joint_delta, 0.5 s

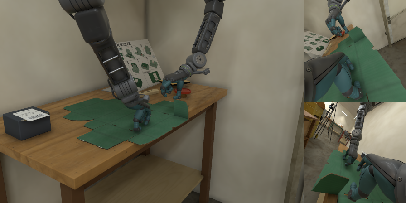R joints -37 45 -60 88 11 24 -24, -70 -108 76, 10 34 -94, 29 89 35, 25, tips 17 19 106, 16 74 108, 6 44 74, -10 40 66. L joints -35 29 -55 82 16 -5 -41, -64 72 -1, 1 -1 -100, -18 98 -1, 24, tips 17 -20 106, 16 -74 107, 6 -44 74, -10 -40 66. Torso joints 736. Base. Camera -665 870 419, 55 -78 -30, -82 -57 1

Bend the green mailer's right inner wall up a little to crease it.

R597641449521479466612501t499500500i500500500m500500500r500500500 L505489502481499504499509t503502502i497488505m500500500r500500500 T499 B500500500
